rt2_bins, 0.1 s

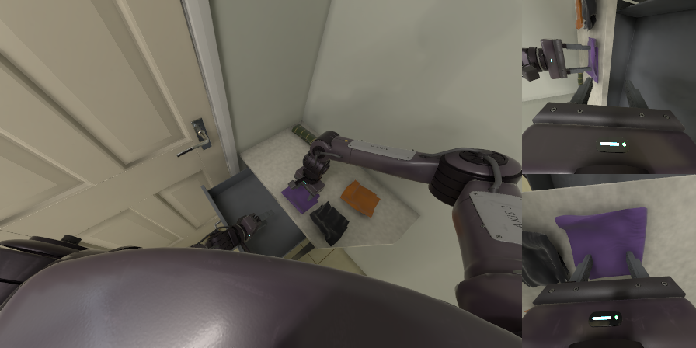R 484 -119 817, 0 0 -100, 71 71 0, 62. L 344 21 825, 64 -64 -42, -30 30 -91, 60. Base. Head 9 57. Camera 124 11 1486, 53 8 -84, 15 -99 0

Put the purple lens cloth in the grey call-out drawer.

0 128 128 128 128 128 128 111 128 128 128 128 128 128 116 128 128 128 128 128
